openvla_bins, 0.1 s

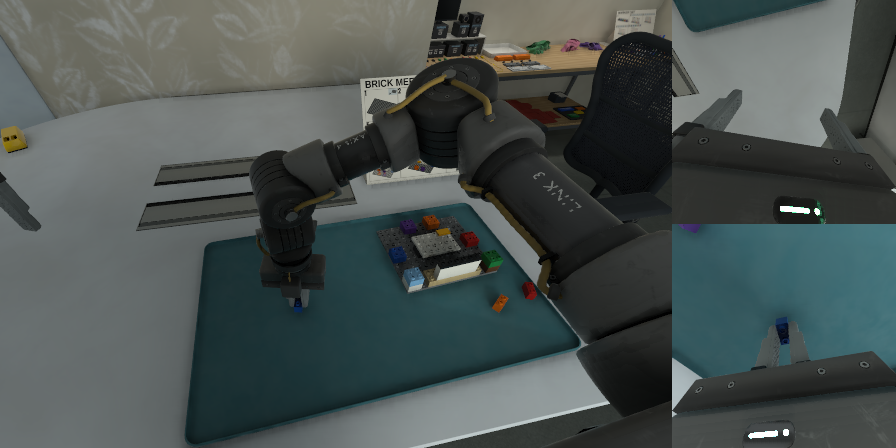R -75 152 618, 0 71 70, 100 4 -4, 14. L -410 39 353, 0 71 70, -19 69 -70, 110. Base. Camera 581, 0 -71 -70

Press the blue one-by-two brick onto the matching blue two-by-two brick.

139 119 128 127 125 125 1 128 128 128 128 128 128 255 128 128 128
